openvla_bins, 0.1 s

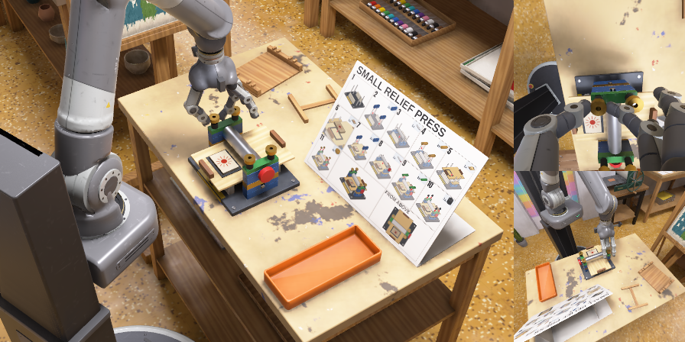R -105 -139 1769, 0 71 71, 91 -29 29, 21, tips 0 -25 175, 30 95 176, 0 20 177, -30 95 176. Base. Camera 1305, 0 -71 -71

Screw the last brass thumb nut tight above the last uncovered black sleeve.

128 129 127 128 157 157 10 128 128 128 128 128 128 128 128 128 128 128 128 128 128 128
